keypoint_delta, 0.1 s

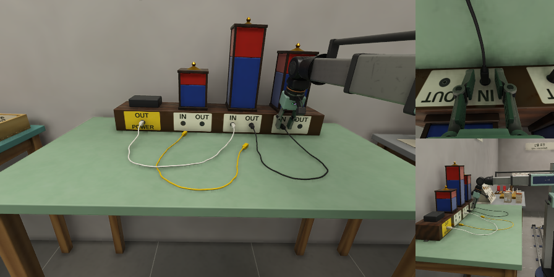R 310 257 776, 0 96 29, -100 0 -2, 34. Camera 310, 1 39 92, 100 -3 0

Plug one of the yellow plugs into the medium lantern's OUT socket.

R500492498
